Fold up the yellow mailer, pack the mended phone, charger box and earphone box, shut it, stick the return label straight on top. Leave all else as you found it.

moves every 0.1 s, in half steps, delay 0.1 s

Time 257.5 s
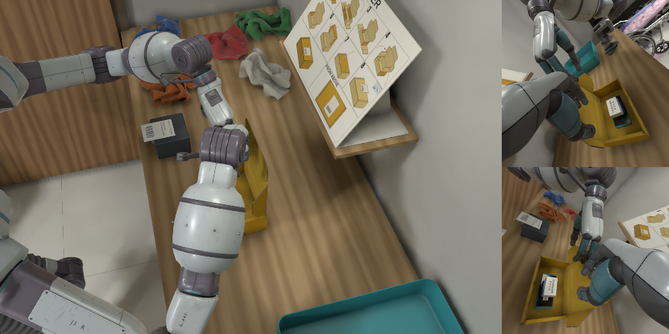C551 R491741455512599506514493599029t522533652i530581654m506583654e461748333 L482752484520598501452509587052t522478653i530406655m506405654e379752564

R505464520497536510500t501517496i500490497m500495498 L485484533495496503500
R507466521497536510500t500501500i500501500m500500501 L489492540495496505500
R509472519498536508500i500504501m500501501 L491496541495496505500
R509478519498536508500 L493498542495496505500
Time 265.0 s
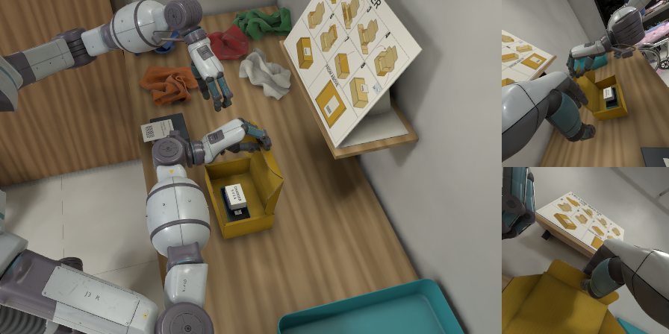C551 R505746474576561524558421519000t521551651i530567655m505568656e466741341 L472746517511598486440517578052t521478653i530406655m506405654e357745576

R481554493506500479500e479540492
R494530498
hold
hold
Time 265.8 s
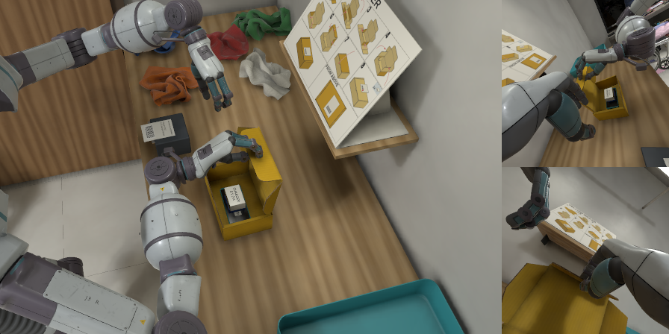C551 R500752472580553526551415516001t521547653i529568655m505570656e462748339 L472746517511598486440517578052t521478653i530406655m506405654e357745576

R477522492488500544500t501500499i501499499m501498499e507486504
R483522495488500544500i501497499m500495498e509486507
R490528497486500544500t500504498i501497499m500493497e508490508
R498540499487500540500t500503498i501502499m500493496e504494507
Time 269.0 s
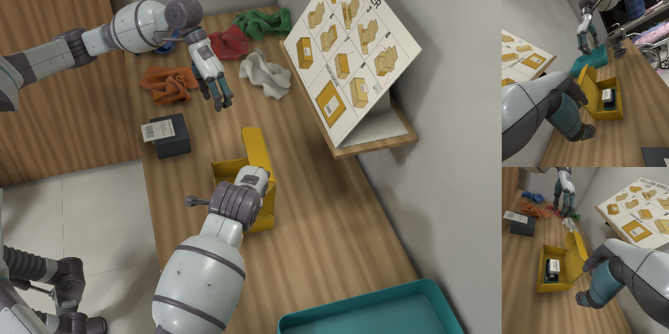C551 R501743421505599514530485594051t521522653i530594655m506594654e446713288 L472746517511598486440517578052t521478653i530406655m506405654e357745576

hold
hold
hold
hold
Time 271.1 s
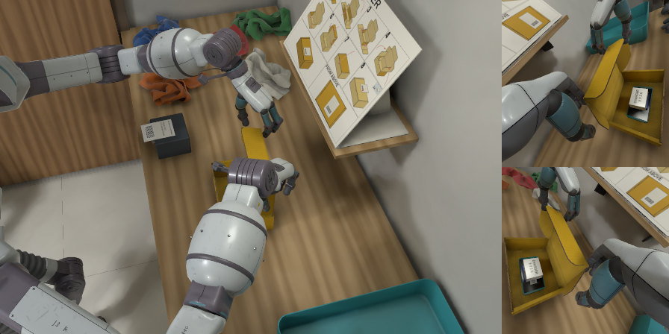C551 R515760442503600500559498581051t521522653i530594655m506594654e462720312 L503760502503600501416502554052t521478653i530406655m506405654e387750561

R461510527502500494500 L474512459500494494500
R458508524502508492500 L468508460500488492500
R460508524505516491500t501500500 L471508463501482490500
R475508516 L484508475t501499500
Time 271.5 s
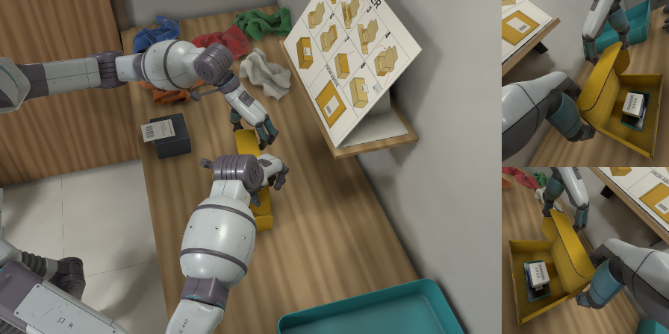C551 R508763448507600501560495579052t521521653i530594655m506594654e463722315 L500763493507600501413505550053t520479653i530406655m506405654e384754560

R490504507501506498500 Lt502499500
hold
R502502501500500500500
Rt502501501 Lt502498500
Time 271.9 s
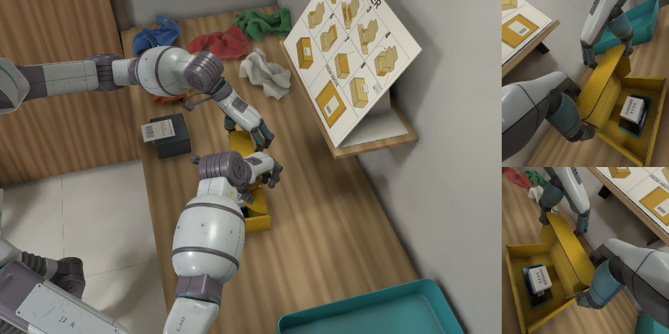C551 R505764450510600502565492576053t520521653i530594655m506594654e463724316 L498764490510599502411508545053t520479653i530406655m506405654e383756559

L498500499
R498500499t502502500 L498500499501498498500t503498500
R484504498500498492500 L485504496503502490500
R464508494503498482500 L465506490503508480500
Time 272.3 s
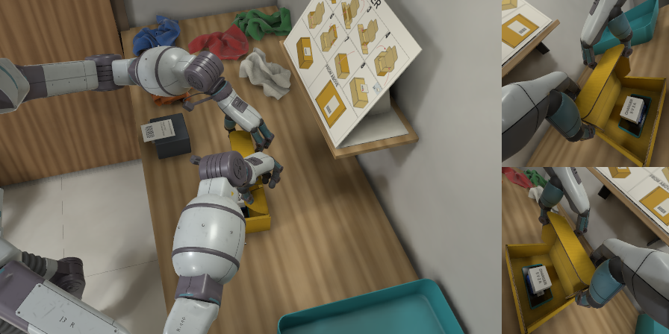C551 R505764450510599502565492576053t521521654i530594655m506594654e463724315 L497764490510599502411508545053t521479653i530406655m506405654e382756560

R450514492503498474500 L453514489506510472500
R448520492505498468500 L452520493507506469500t502498500
R454528493505496466500e473532472 L456528494507504469500
R461532491503496466500i500499499 L460534495507504467500
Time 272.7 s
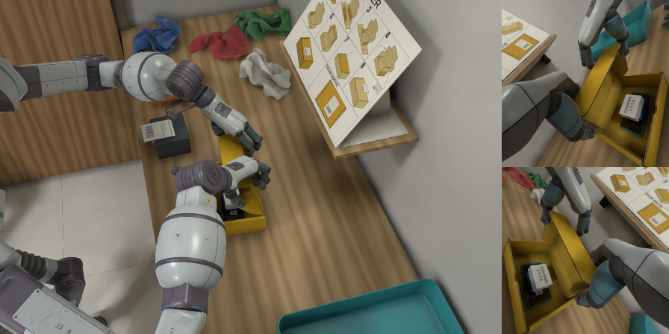C551 R497766449527596505561479576052t521522653i530595655m506594654e458729311 L490766489528596505416522550053t522479653i529405655m506405654e369760563

R463534492503496466500 L466536497509504467500e412526509
R465536492503496466500 L466536497509504467500t501498500i501502500e414526503
R469540493503494466500 L470538496509504467500t500498500e416528495
R472544494501492465500i500498500 L472542494511506468500
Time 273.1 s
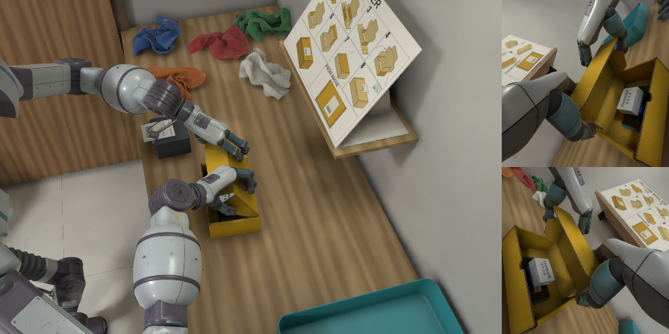C551 R491772447549587509552463577053t522522653i530595654m506594654e452737306 L484772488550586509425538554053t522478653i530405655m506405654e351766565

R480534497499494475500 L481534495510506478500i500503500
Ri500497501
R500504500
R500504500500500500500 L502504501500500500500
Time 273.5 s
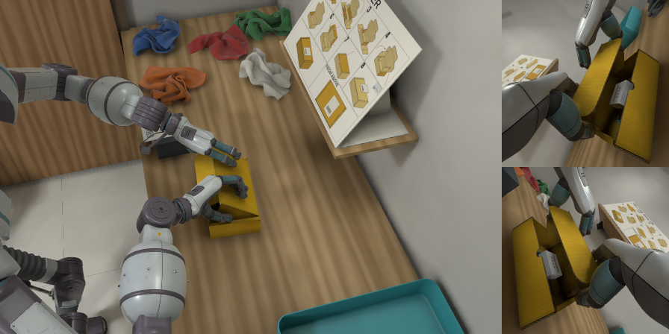C551 R487777447563577512542454578053t522522653i529595654m506594654e447744303 L480777487563577512433546559053t522478653i530405655m506405654e339770564

Rt500502500 Lt500498499i501503499
hold
L501502502
R503490482i501497499 L502490521501504504500i500503500
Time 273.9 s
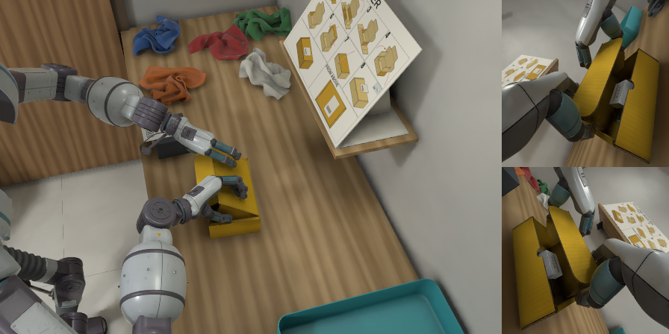C551 R487777447563577512542454578052t522522653i529595655m506594654e446744303 L480778487563576511433546558052t522478653i530406654m506405654e339770563

R506472458497498503500 L505474549503510511500
R501456446495496509500 L515468558505516520500t500499500e528406562
R493450452493494519500t499499500e497424451 L523474544505520526500t500501500i500499500e548422543
R486450461492494523500e503420461 L529482529504522530500e563436528
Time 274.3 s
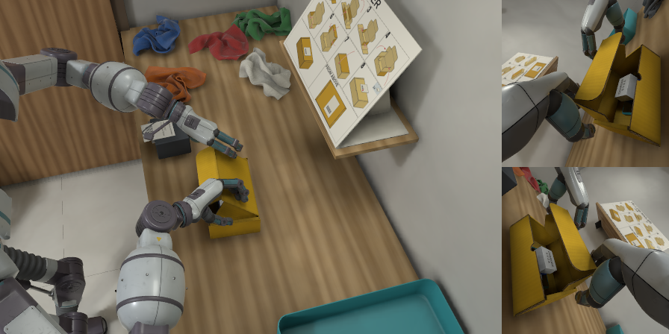C551 R487772440561578511542456580050t522523653i530593654m506594654e444738296 L481774495558581509434540564049t522477653i530408654m506405654e342758572

R487446465491496525500i500499500 L532482526503524532500i500498500e569440519
R484450477495500526500 L533484524505524533500
R484452489499508525500i500501500 L531482521506524531500
R484462504502514521500 L533486515504524530500
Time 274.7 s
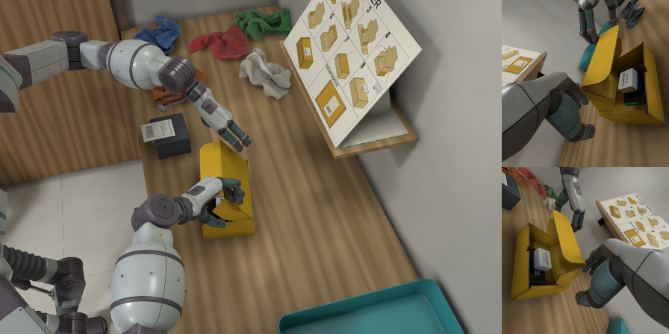C551 R484762432547588508546468583051t521522653i530592654m506594654e445723290 L487771500541591505439523575051t522478653i530406654m506405654e355746576

R486468515503520518500 L537490510504524530500
R488474521504522514500 L542500491504524530500
R489478524505522512500 L547506467503524528500
R487480523507522512500 L551518437501524525500
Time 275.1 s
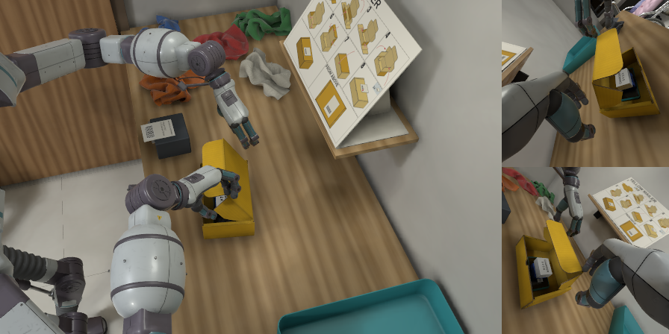C551 R480755434536593505560473575051t521522653i530593654m506594654e450722296 L493770502521598502450509586052t522478653i530406654m506405654e373742572

R487480525507524512500 L555524416500522521500
R489478526506524510500e536502556 L554530405500522516500
R489480526506522510500 L553530407500522516500
R491486518504516507500 L537520434501514511500
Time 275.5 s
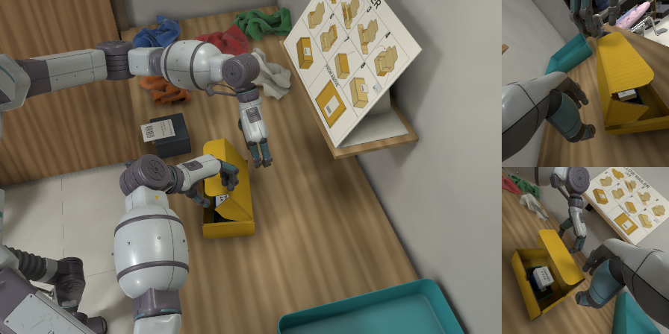C551 R477751439528596504574475563051t521522653i530593654m506594654e457723306 L504775486505600500465502594052t522478653i530406654m506405654e396744558

R496496507 L517510469501506504500
hold
hold
hold
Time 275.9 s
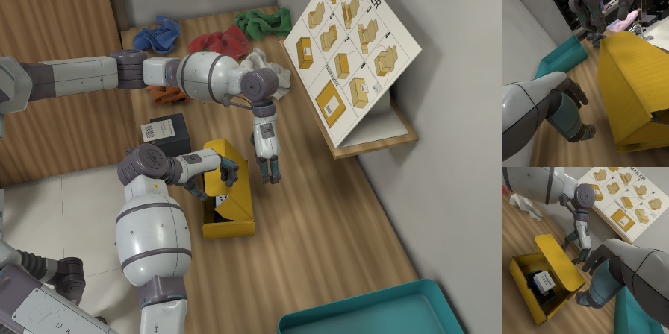C551 R476749442525597504579477557051t521522653i530593654m506594654e460724311 L509777478500600500471500596052t522478653i530406654m506405654e406744549

hold
hold
R502500501 L502502499
hold
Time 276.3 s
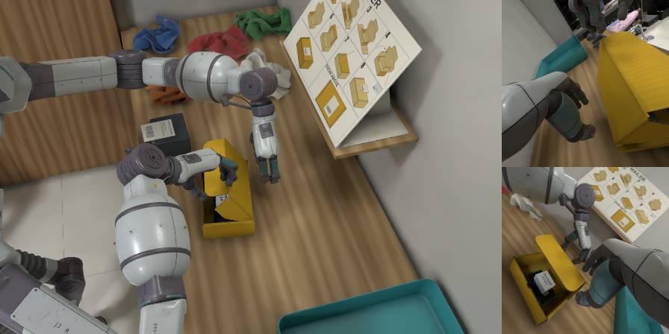C551 R476749442525597504579477557051t521522653i530593654m506594654e460724311 L509777478500600500471500596052t522478653i530406654m506405654e406744550

L500500500
hold
hold
R506500524498502514500 L493520488499504504500
R512500547496506528500 L484538477499506510500
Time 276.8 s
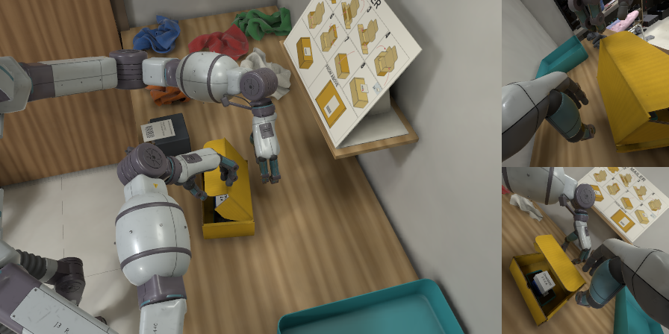C551 R476749442525597504579477557051t521522653i530593654m506594654e460724311 L509777478500600500471500596052t522478653i530406654m506405654e406744549

R518498563497506534500 L481552472499508512500e506516485
R518498563497506534500 L484548477499508510500e506514487
R515498558495506534500 L483542479499506510500e501516488
R512500555495504532500 L482532483498504508500e499514489
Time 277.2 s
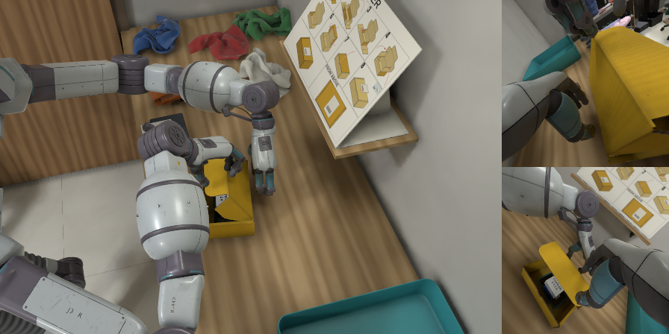C551 R478749453503600501584497554051t521522653i530593654m506594654e467724325 L505787473493600500476499597052t522478653i530406654m506405654e407747547

R513518549496504528500 L484526489
R514536539498504522500 L487520494
R509532521 L492510498t500501501
R504510507501500502500
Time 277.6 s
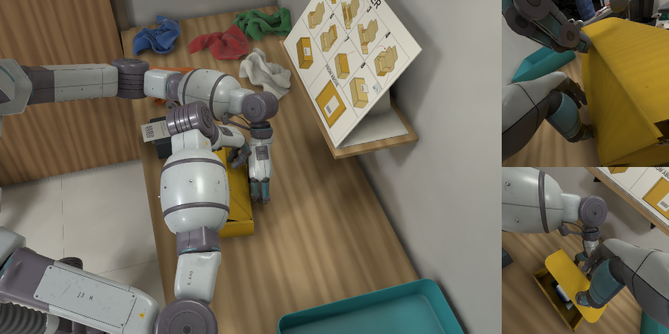C551 R480753463482598497584516551051t521522653i530593654m506594654e471725338 L501792470490599499478499597052t521478652i530406654m506405654e406750545

R501500498
hold
hold
Lt500499500
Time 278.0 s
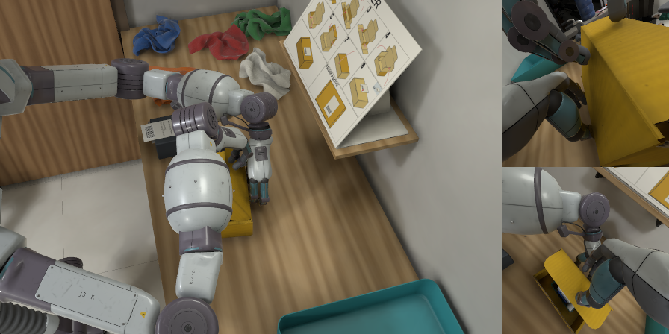C551 R480754464481598498584517551051t521522653i530593654m506594654e471726339 L501792470490599499478499597053t521479653i530406654m506405654e406750545

R499500502
L498500501
hold
hold
